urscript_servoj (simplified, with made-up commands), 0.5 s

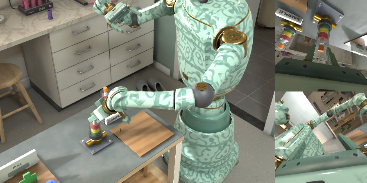R joints 47 44 -14 113 -70 97 -56, 387 -148 363, -33 94 -7, 87 28 -40, 110. L joints 90 40 -84 70 -89 59 126, 678 186 156, 35 -57 -75, 85 53 0, 35. Torso joints 260. Camera 939 1281 1141, -30 -73 -61, -92 38 -1
right: servoj([0.8210, 0.7671, -0.2525, 1.9712, -1.2216, 1.6984, -0.9769])
right: rq_move(0)
left: servoj([1.5712, 0.7036, -1.4597, 1.2259, -1.5590, 1.0383, 2.2058])
left: rq_move(173)
set_torso([0.260])

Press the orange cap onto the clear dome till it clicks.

right: servoj([0.8199, 0.7671, -0.2525, 1.9721, -1.2218, 1.6976, -0.9766])
left: servoj([1.6198, 0.7734, -1.4594, 1.3217, -1.5726, 1.0796, 2.2464])
left: rq_move(64)
